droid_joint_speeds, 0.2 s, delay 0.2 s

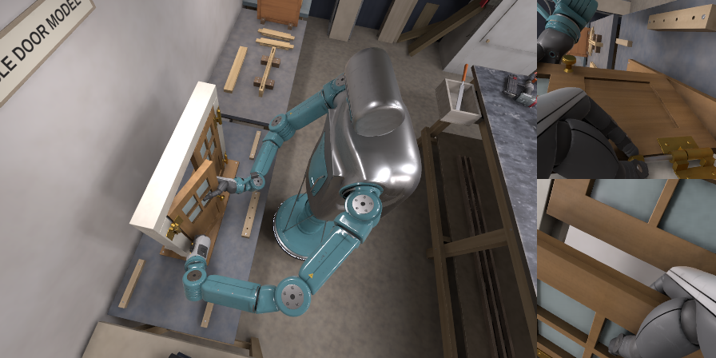R joints 53 -5 -81 71 108 52 32, 548 184 320, 39 84 38, 90 -44 5, 0, tips 14 40 124, 21 52 125, 2 51 125. L joints 74 55 -78 63 134 -61 -131, 583 321 173, 56 -22 -80, 30 95 -5, 1, tips 17 -35 124, 16 -57 126, 7 -45 64. Torso joints 326. Base. Camera 365 484 1098, -4 -45 -89, -100 -6 7

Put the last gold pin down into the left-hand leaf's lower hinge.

[0.00, 0.00, 0.00, 0.00, 0.00, 0.00, 0.00, 1.00, 0.000, 0.000, 0.000, 0.000, 0.000, 0.000, 0.000, 0.000, 0.000, -0.14, -0.10, 0.05, -0.18, 0.02, 0.01, -0.17, 1.00, 0.000, 0.000, 0.000, 0.000, 0.000, 0.000, 0.000, 0.000, 0.000, 0.000, 0.000, 0.000, 0.00]
